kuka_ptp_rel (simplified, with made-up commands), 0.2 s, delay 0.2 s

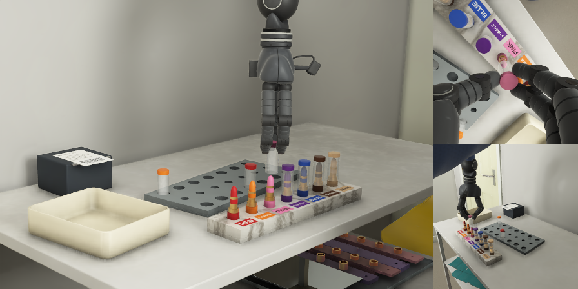R joints 118 19 -110 117 -64 21 68, 621 48 156, -4 8 -100, -50 86 9, 13, tips 0 -18 176, 15 18 178, -15 17 178. Torso joints 570. Camera 67 1276 472, 47 -85 -24, -87 -49 2

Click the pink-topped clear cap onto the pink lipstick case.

PTP_REL {A1 -1.31, A2 -0.21, A3 -0.52, A4 -0.03, A5 0.34, A6 -1.51, A7 -0.09}
GRIP(0.0)
